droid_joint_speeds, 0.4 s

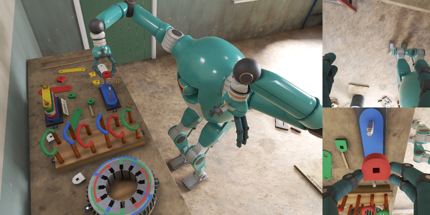R joints 130 99 -92 111 -60 79 45, 462 -291 162, 4 28 -96, -99 14 0, 40, tips 0 -29 145, 12 29 146, -12 28 147. L joints 128 121 -56 130 -47 113 -41, 269 357 271, 0 0 -100, 0 -100 0, 126, tips 0 75 145, 12 -74 147, -12 -74 147. Torso joints 371. Base. Camera 739 648 846, -40 -59 -70, -85 53 3

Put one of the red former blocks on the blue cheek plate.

[-0.02, 0.03, 0.00, -0.02, 0.00, 0.01, -0.05, 0.80, 0.000, 0.000, 0.000, 0.000, 0.000, 0.000, 0.000, 0.000, 0.000, 0.00, 0.00, 0.00, 0.00, 0.00, 0.00, 0.00, 0.00, 0.000, 0.000, 0.000, 0.000, 0.000, 0.000, 0.000, 0.000, 0.000, 0.000, 0.000, 0.000, 0.000]
